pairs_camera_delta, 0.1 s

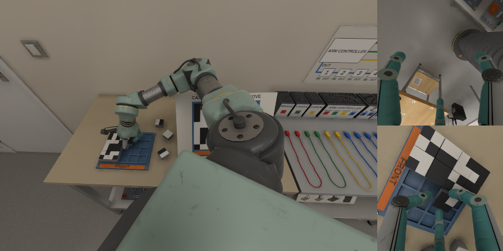R -286 74 744, -28 60 75, 3 -78 63, 40, tips 0 -26 146, 27 13 146, -25 12 146. L -472 365 36, 0 64 77, 48 -68 56, 142, tips 0 82 147, 71 -41 147, -71 -41 147. Base. Head -62 50. Camera 671, 0 -64 -77

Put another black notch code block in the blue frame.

R: position x=+1 y=+2 z=+2 grip=-15 thumb thumb_x=+0 thumb_y=+0 thumb_z=+0 index index_x=-6 index_y=-1 index_z=-2 middle middle_x=+6 middle_y=+0 middle_z=-1 | L: position x=+0 y=+0 z=+0 | base forward=+0 left=+0 turn_left=+0.0
